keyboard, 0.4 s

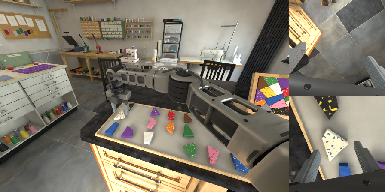R -124 361 451, 0 100 0, 95 0 -32, 62. L -312 -21 -30, 0 100 0, -92 0 -39, 110. Base. Head -23 31. Camera 411, 0 51 86, 100 0 0

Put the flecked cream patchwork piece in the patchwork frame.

R> f18 w1
